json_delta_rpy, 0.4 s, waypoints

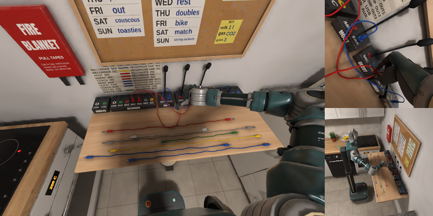R 605 -243 1006, 24 -37 -90, 95 27 15, 2, tips 14 35 124, 16 59 125, 7 44 66, -10 42 59, -21 41 53. Base. Head -7 52. Camera 129 -14 1541, 61 -7 -79, -12 -99 0

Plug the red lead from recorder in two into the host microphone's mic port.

{"arm": {"position": {"x": 14.2, "y": -0.5, "z": -9.2}, "rotation": {"roll": 0.5, "pitch": -0.5, "yaw": 0.4}, "grip": 0.00, "thumb": {"thumb_x": 1.0, "thumb_y": 4.1, "thumb_z": -1.1}, "index": {"index_x": -0.1, "index_y": -2.5, "index_z": -0.8}, "middle": {"middle_x": 0.0, "middle_y": 0.4, "middle_z": -2.1}, "ring": {"ring_x": 0.0, "ring_y": 0.9, "ring_z": -1.4}, "little": {"little_x": 0.0, "little_y": 0.0, "little_z": -1.5}}, "base": {"forward": 0.0, "left": -0.1, "turn_left": 0.0}}
